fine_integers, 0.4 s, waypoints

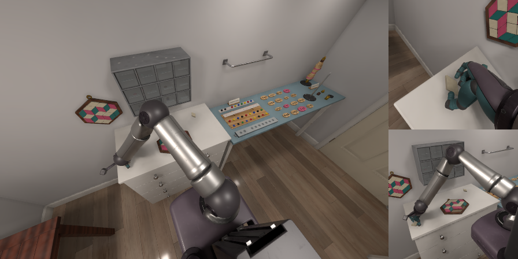R 522 380 6, 0 0 -100, 93 38 0, 24, tips 16 19 106, 16 74 107, 6 44 74, -10 40 66, -21 39 59. Base. Camera 12 124 796, 57 -26 -78, -42 -91 0
52213,37960,599,-17475,-26057,17,2450,1607,1935,10632,1637,7419,10744,622,4350,7400,-968,4023,6579,-2113,3885,5938,0,0,0

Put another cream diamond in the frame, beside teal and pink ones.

52197,37973,263,-17473,-26068,-8,1426,1752,2913,10619,1763,6719,10730,622,4350,7500,-968,4023,6679,-2113,3885,6038,2,10,0
